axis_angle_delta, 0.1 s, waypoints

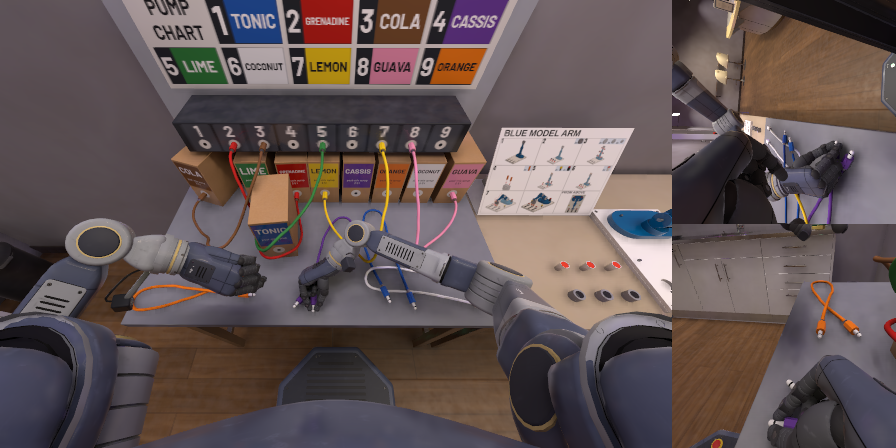R 277 64 815, -64 5 -77, 8 100 0, 0, tips 15 36 125, 16 53 126, 6 44 68, -10 40 60, -21 40 55. L 302 182 982, 49 -35 -80, 58 82 0, 26, tips 15 -18 124, 15 -75 125, 6 -44 74, -10 -41 65, -22 -39 59. Base. Head 0 55. Camera 104 1 1448, 57 0 -82, 0 -100 0

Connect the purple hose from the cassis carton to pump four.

right position: 0.0 0.7 0.0; rotation: -0.03 0.04 -1.00 1.5; thumb: 0.1 1.7 -0.6; index: 0.4 -1.8 -0.7; middle: 0.0 0.0 -0.5; ring: 0.0 0.1 -0.4; little: 0.0 0.1 -0.3
left position: 0.0 0.1 0.0; rotation: 0.32 0.14 0.94 0.6; gripper: 2.7; thumb: -0.1 0.1 0.0; index: 0.0 0.0 0.0; middle: 0.0 0.0 0.0; ring: 0.0 0.0 0.0; little: 0.1 0.0 -0.1
head: 0.6 -0.6
